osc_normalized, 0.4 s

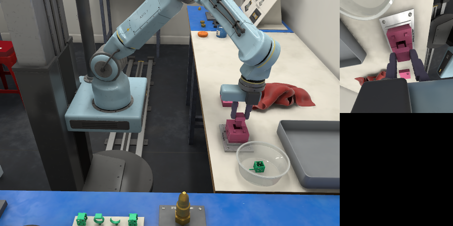R 508 -323 91, -2 -1 -100, -100 0 2, 27. Camera 297 -1022 583, 0 82 -58, 100 2 2

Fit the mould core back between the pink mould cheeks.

[0.004, 0.000, -0.061, 0.000, 0.000, 0.000, 0.35]
